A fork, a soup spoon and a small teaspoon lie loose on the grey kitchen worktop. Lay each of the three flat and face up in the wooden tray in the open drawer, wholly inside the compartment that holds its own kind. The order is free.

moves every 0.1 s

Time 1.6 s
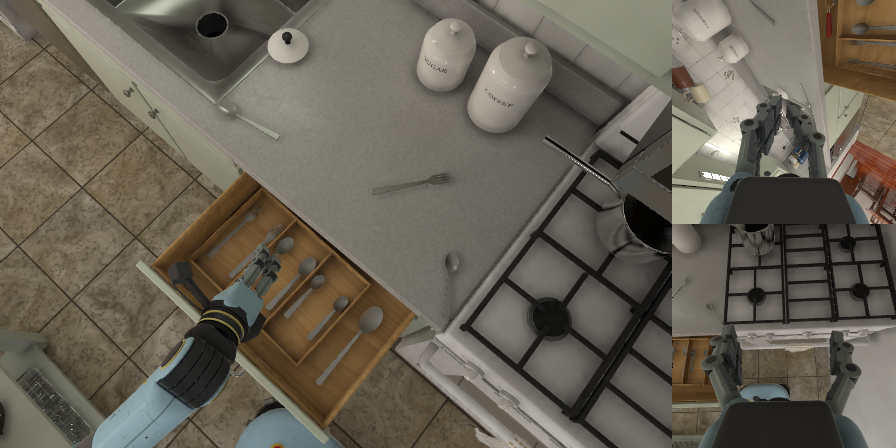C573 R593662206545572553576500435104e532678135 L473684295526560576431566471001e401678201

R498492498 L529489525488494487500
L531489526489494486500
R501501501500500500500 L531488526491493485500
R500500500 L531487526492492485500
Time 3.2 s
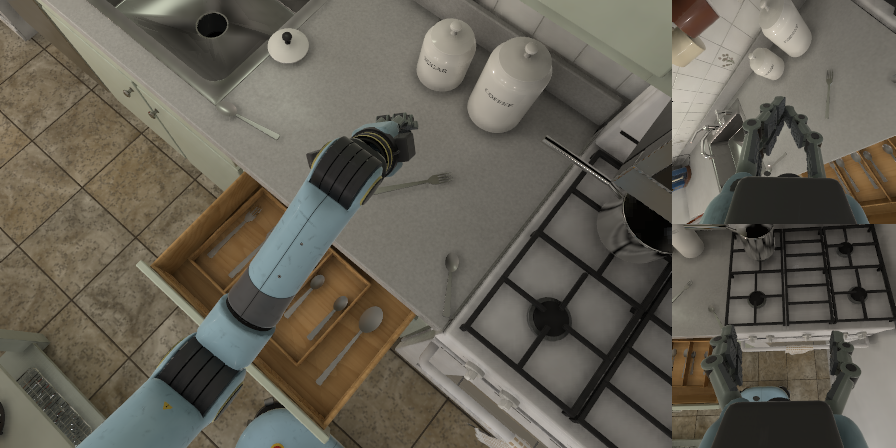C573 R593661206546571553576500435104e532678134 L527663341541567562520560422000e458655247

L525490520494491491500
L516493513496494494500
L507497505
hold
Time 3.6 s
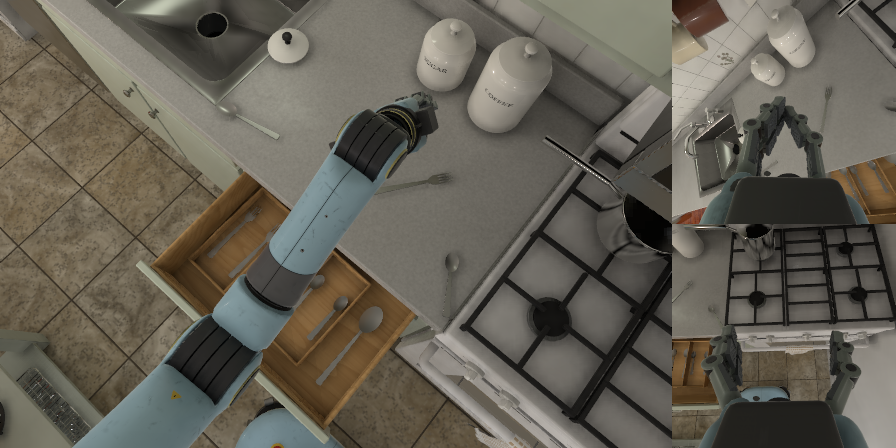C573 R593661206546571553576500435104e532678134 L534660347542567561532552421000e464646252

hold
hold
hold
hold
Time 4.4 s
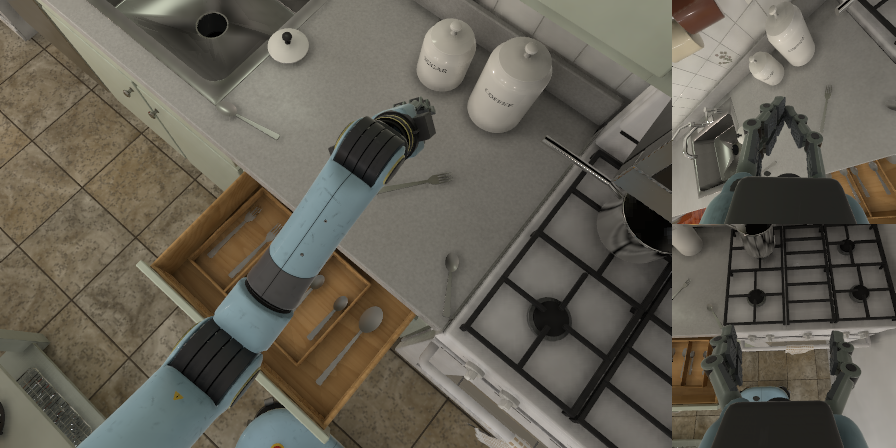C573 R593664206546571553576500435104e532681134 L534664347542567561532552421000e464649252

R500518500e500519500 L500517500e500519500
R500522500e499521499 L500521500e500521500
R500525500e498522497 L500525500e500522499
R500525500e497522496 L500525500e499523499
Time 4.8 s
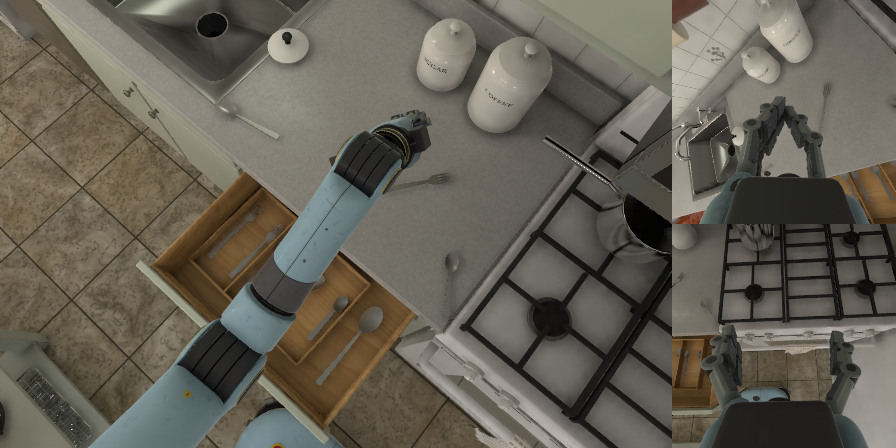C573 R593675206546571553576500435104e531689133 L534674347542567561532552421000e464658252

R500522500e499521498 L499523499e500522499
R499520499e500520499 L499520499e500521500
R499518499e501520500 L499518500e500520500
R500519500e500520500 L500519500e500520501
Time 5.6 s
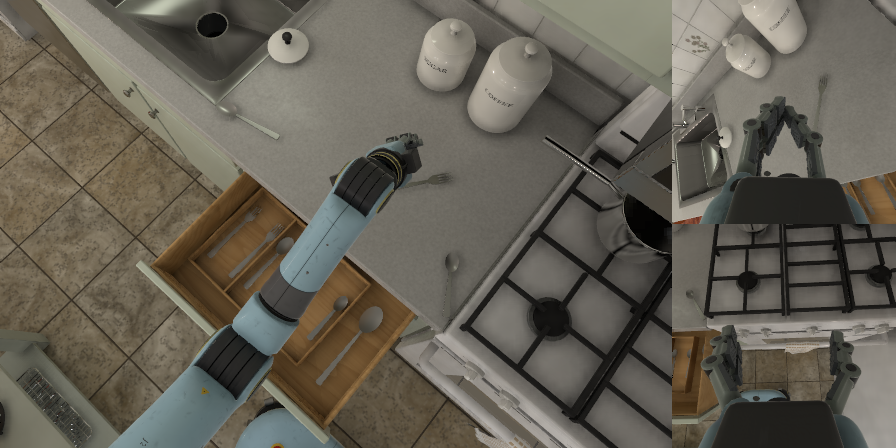C573 R593692206546571553576500435104e531707133 L534692347542567561532552421000e463676252

R500520500e500521500 L500520500e500521500
R500519500e501521500 L499519500e500521500
R500519500e501521501 L499519500e500521500
R500520500e500521500 L500521500e500521500
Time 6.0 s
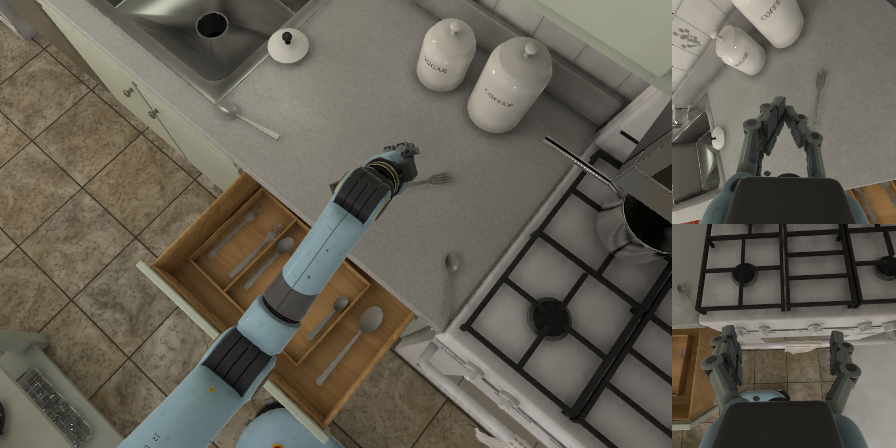C573 R593701206546571553576500435104e531716133 L534701347542567561532552421000e463685252

R500520500e500521499 L500520499e501521500
R499520500e500521500 L500519499e501521500
R499520499e500521500 L500520500e500521501
R500519499e501521500 L500520500e501521501
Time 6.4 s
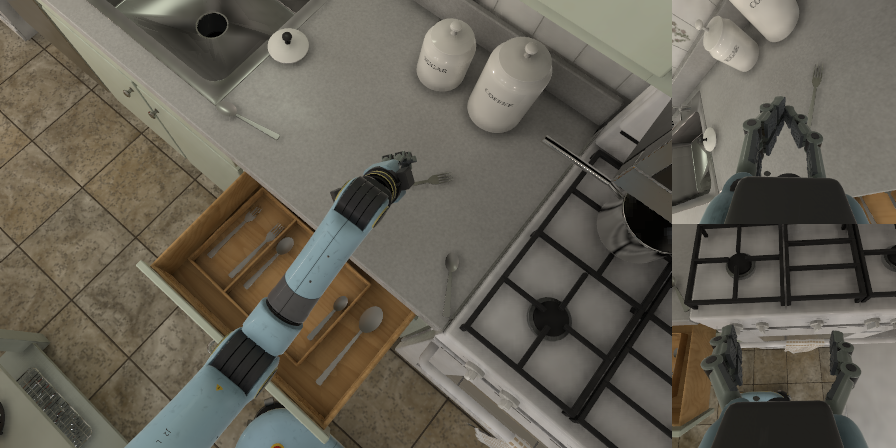C573 R593710206546571553576500435104e531725133 L534710347542567561532552421000e464694252

R500520500e501521500 L499520500e500521501
R500520500e500521500 L499519499e500522501
R500520500e500521500 L499520499e500522501
R500519500e501521501 L500519500e501521501
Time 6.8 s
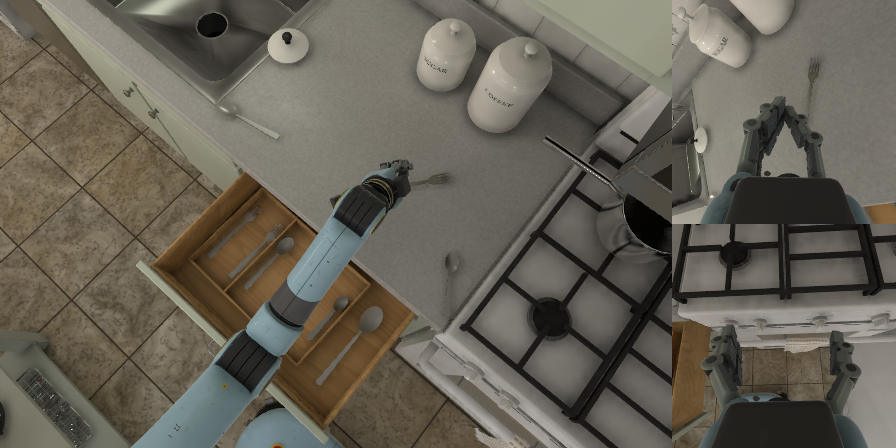C573 R593719206546571553576500435104e531734133 L534719347542567561532552421000e464704252

R500520500e500521500 L500521500e501522501
R499520500e500521500 L500520500e501522501
R499520499e501521500 L500519500e501522501
R500520499e501522500 L500519500e501522501
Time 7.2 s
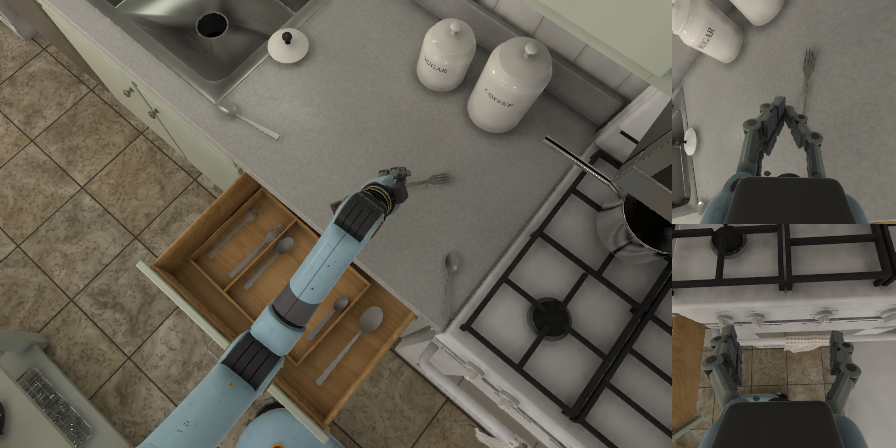C573 R593728206546571553576500435104e531743133 L534727347542567561532552421000e464713252

R500519500e502521501 L500519499e501522501
R500515500e503520503 L500515499e501521501
R499511500e504517504 L500510500e501517502
R500507500e502511502 L499506500e501511502
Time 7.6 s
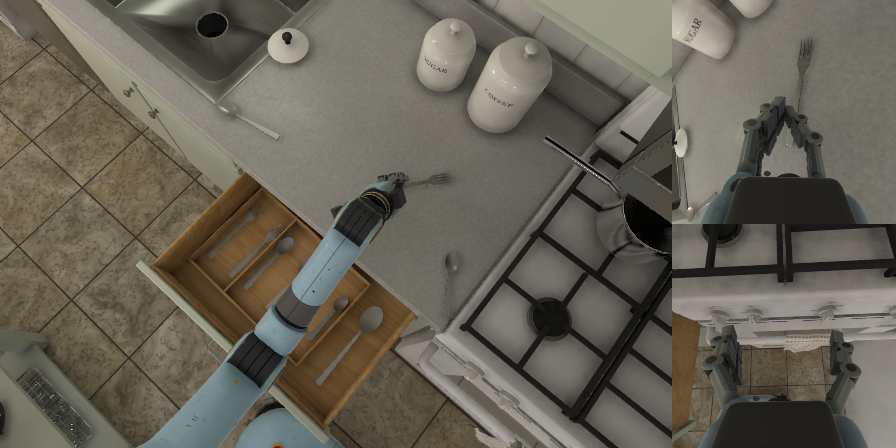C573 R593734206546571553576500435104e532751135 L534733347542567561532552421000e464722253

Re501504500
hold
R499500499
hold
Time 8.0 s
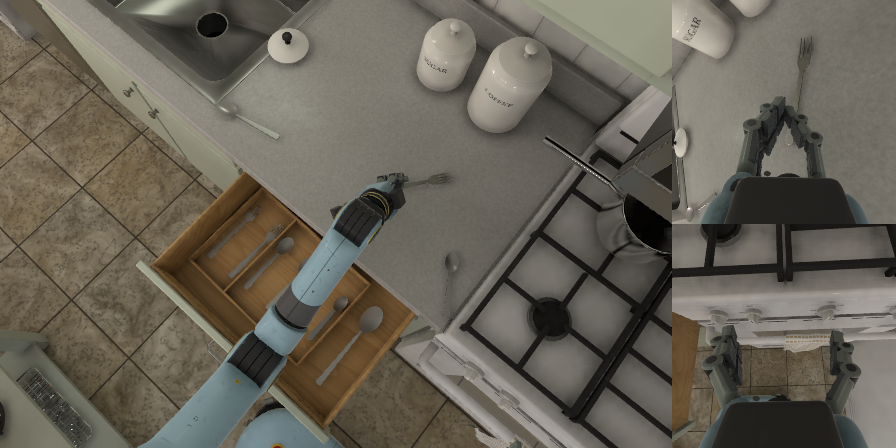C573 R593734206546571553576500435104e533752135 L534734347542567561532552421000e464723253

hold
L504514504499499499500
L506526507
L505525505
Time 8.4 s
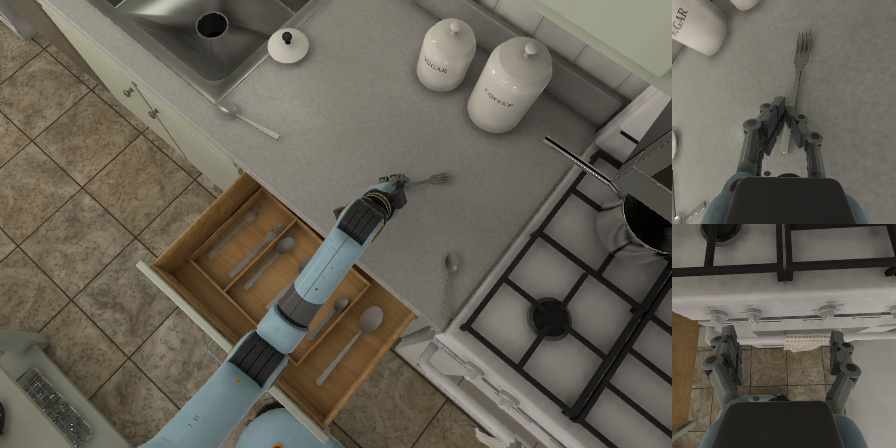C573 R593734206546571553576500435104e532752135 L536741349542567561533551421000e465722253

L501517501500499500500
L500512499
L500511500
L499512500
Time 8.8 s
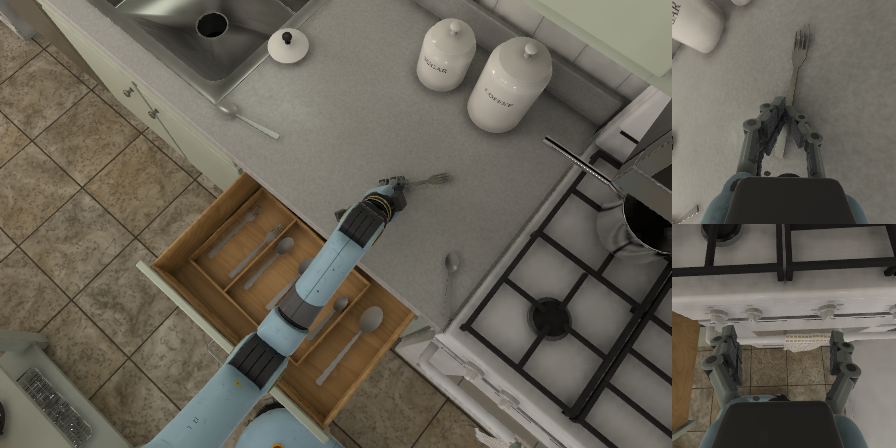C573 R593734206546571553576500435104e532752135 L536743350542566562534552422000e465723253

hold
hold
hold
L500508500
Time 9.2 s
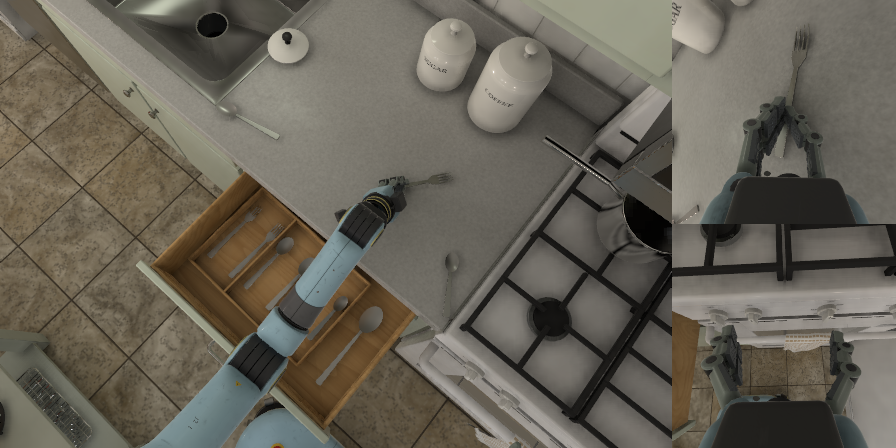C573 R593734206546571553576500435104e532752135 L536743350542566563534553422000e465723252

L499506499
L496505495
L492505490
L488505484
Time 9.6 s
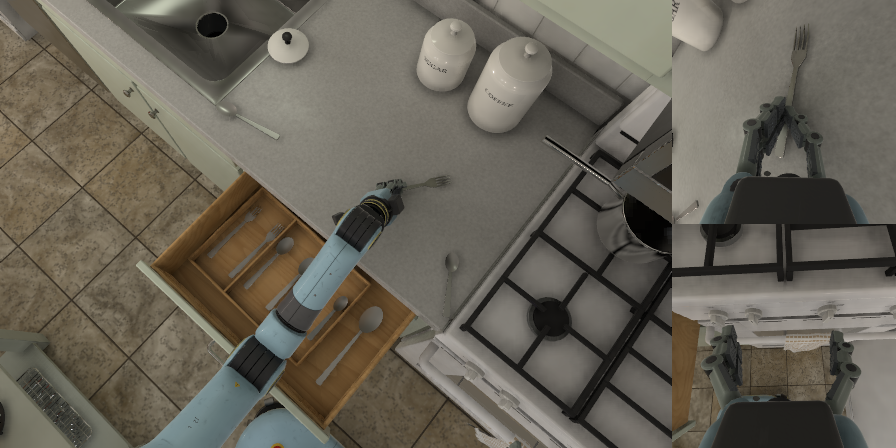C573 R593734206546571553576500435104e532752135 L534743347542566562534552422000e463725251

L485505479
L481505475
R500500500 L479505472
L478505471
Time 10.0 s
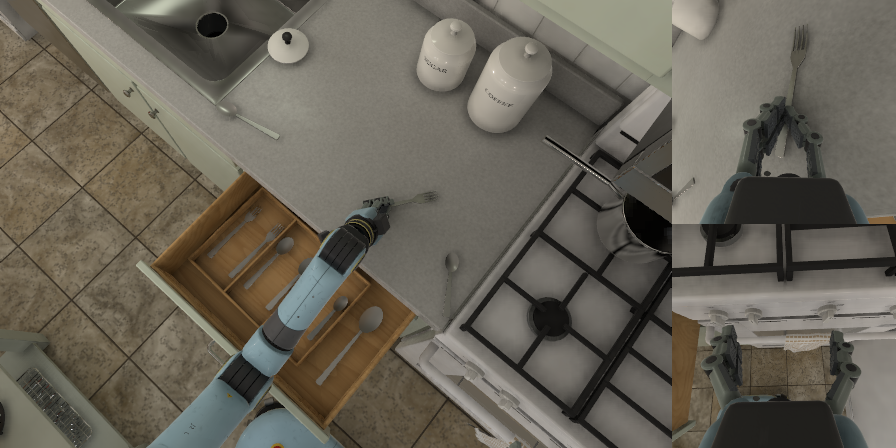C573 R593734206546571553576500435104e533752135 L526743336542566562534552422000e457735244

L478505471
L480505474
L484505477
L488505483
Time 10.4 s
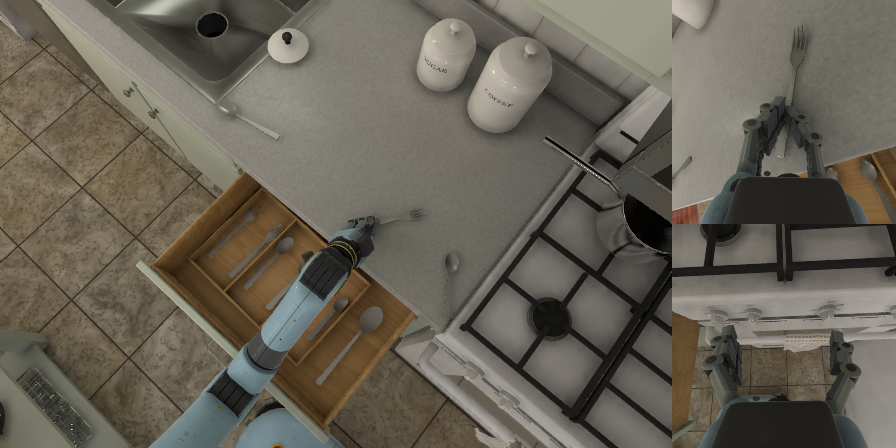C573 R593734206546571553576500435104e533752135 L519743326542566562534552422000e449742237

L491504488
L495497493497500501500
L499490497496500502518
L501486500493500504500
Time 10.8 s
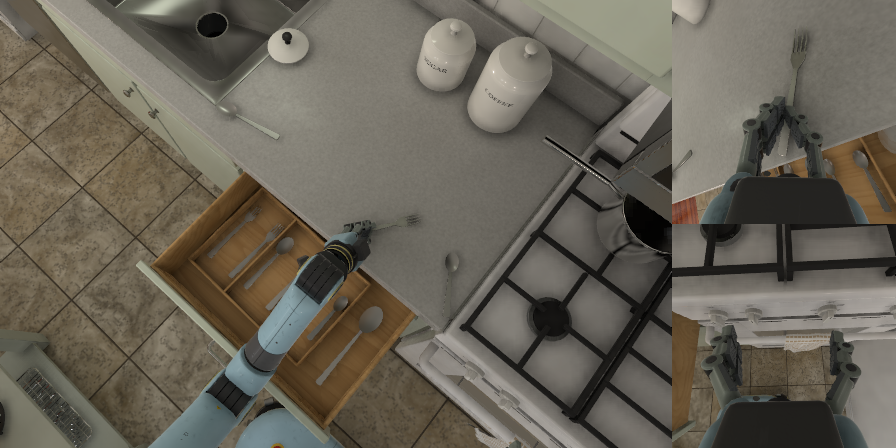C573 R593734206546571553576500435104e532752135 L517741323540569560533550420003e448742236

L501487500489500507536
L501489500487500508500
L502491500487500509500
L502492500487500509500
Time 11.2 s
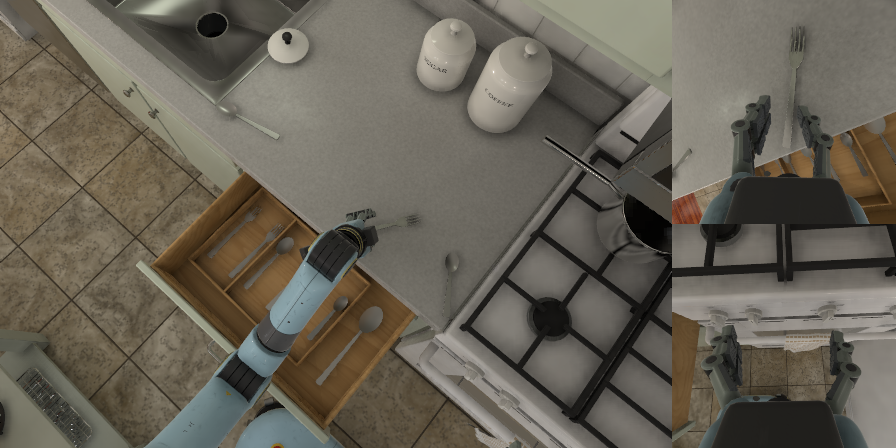C573 R593734206546571553576500435104e532752135 L518737323531584545528538412036e456734245

L502492499487501509500
L502493499488501508500
L501495500490500506500
L501497500494500503500
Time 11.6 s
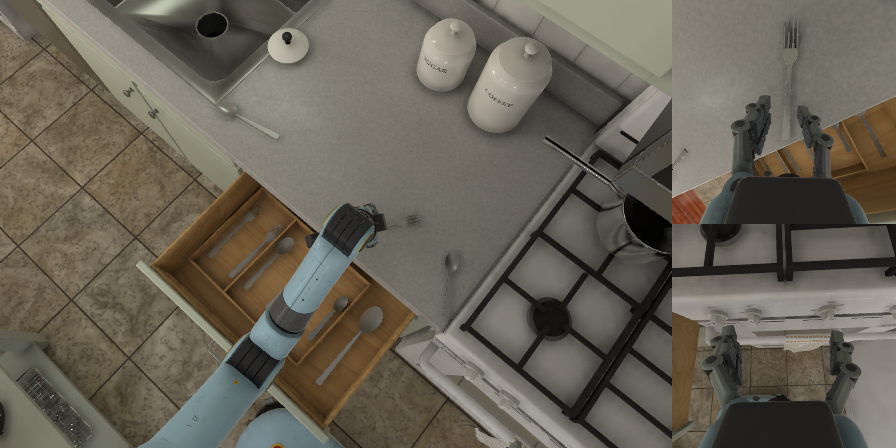C573 R593734206546571553576500435104e532752135 L518734323522593531524525406036e463724252

hold
hold
L502506502495499504500
L503513505489498508500
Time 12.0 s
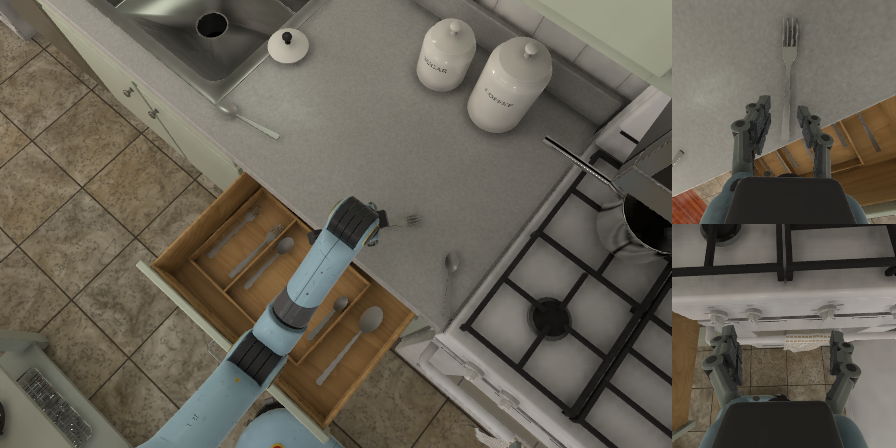C573 R593734206546571553576500435104e532752135 L519736324518595525524520405036e465722254

L504515505486498510500
L502515502486499510500
L500513500487499510500
L499512499488498508500
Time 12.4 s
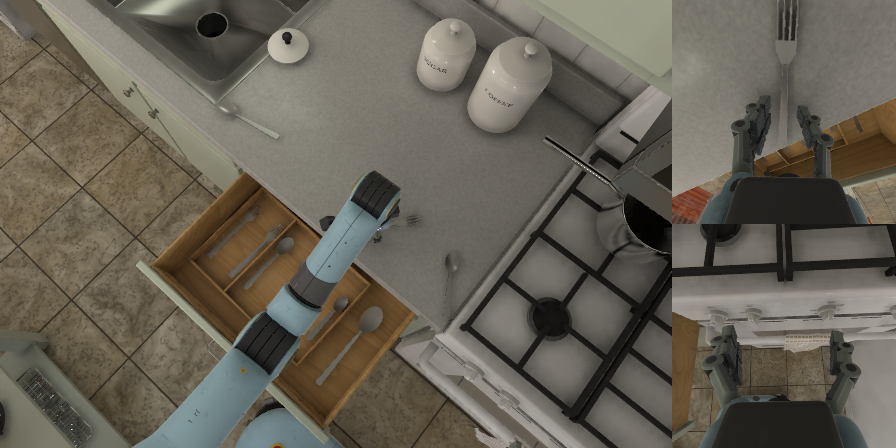C573 R593734206546571553576500435104e532752135 L520743325503600504524504403036e471708260

L499510499493499505500
L499509500
L500506500500500500500
L500503500
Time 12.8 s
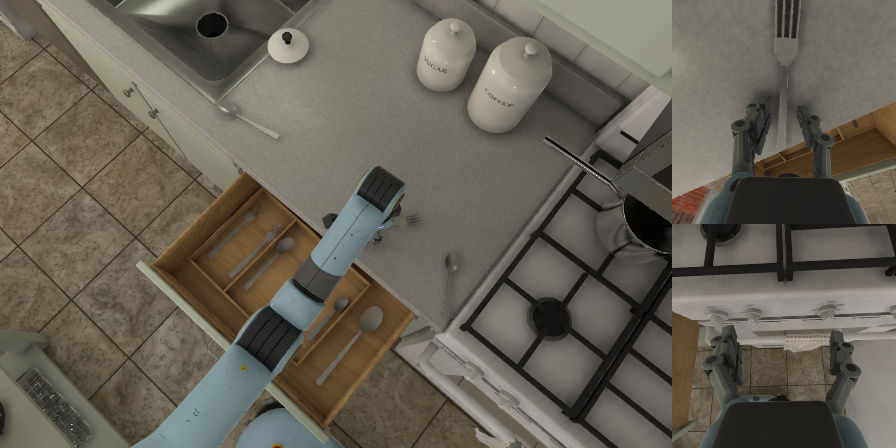C573 R593734206546571553576500435104e532752135 L520746325500600500525500403036e473703262

hold
L500503500500500500464
hold
hold
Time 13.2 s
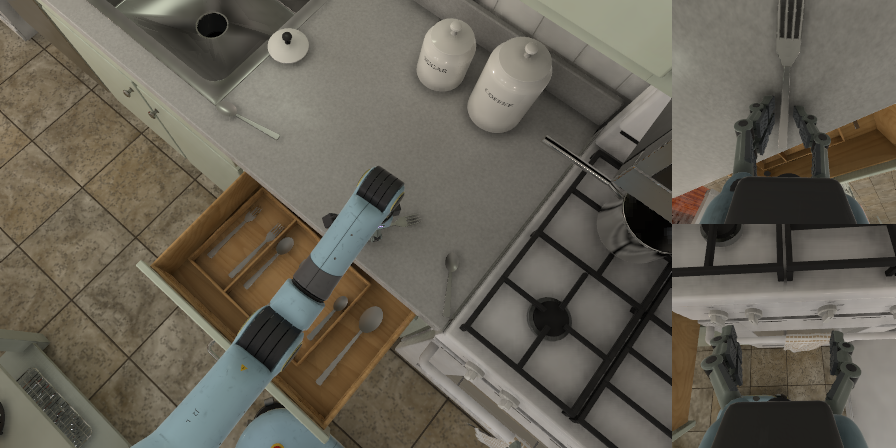C573 R593734206546571553576500435104e532752135 L520746326500600501525501403020e473703262

hold
L500502497
hold
hold
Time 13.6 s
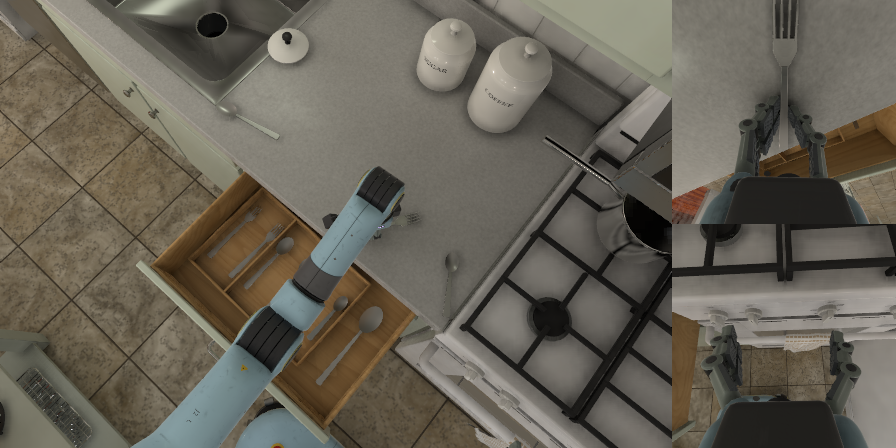C573 R593734206546571553576500435104e533752135 L520746325500600501525501403011e473703262

hold
L498492499500500500500
L495482499502499499500
L487478500508497497500
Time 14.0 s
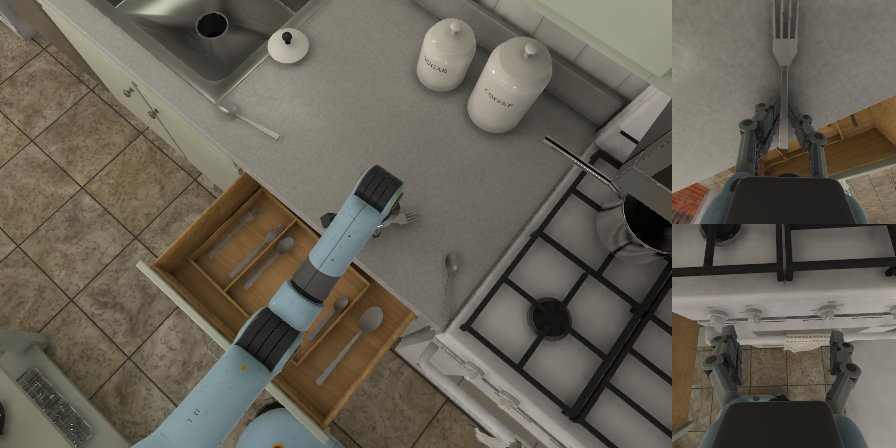C573 R593734206546571553576500435104e533752135 L519741325502600504526503404011e472704262

L478483498512496495500
L473489496514496493500
L473493495515496492500
L473497495516496491500
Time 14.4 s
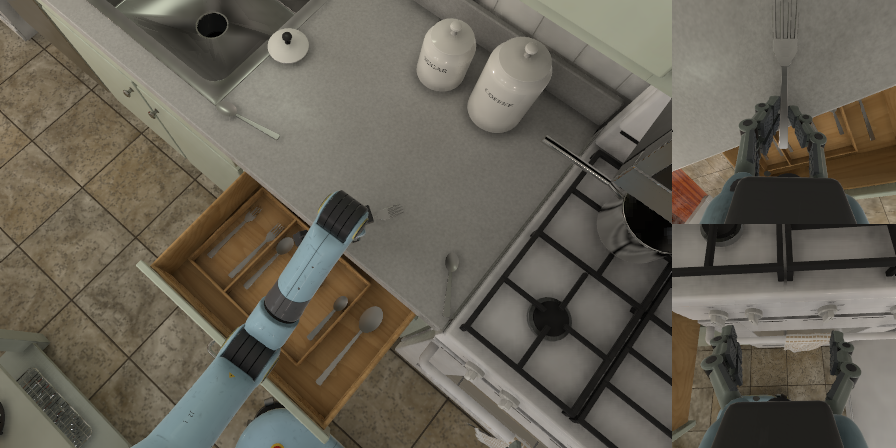C573 R593734206546571553576500435104e533752135 L508737324512596526533521408011e461722256

L472499495516496491500
L471501496515496491500
L470503497516496491500
L467507496516496491500
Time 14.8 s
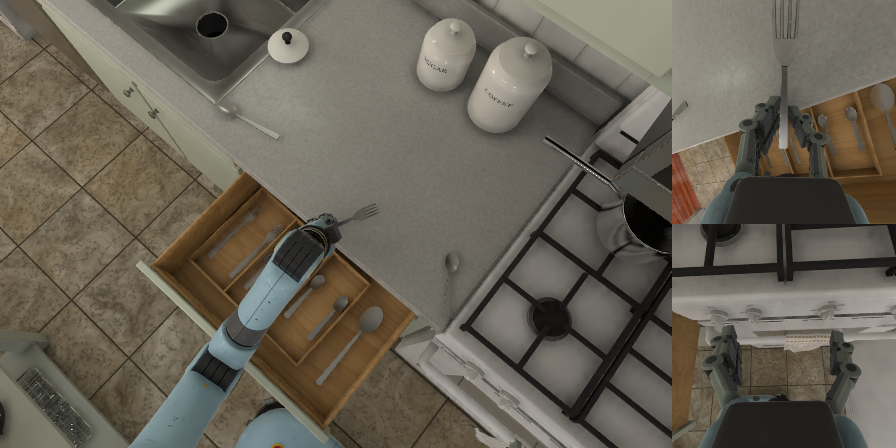C573 R593734206546571553576500435104e533752135 L495737322522584549542537417011e442736249

L463511495515496491500
L457516495514495491500
L453521495512494492500
L452525495507494494500
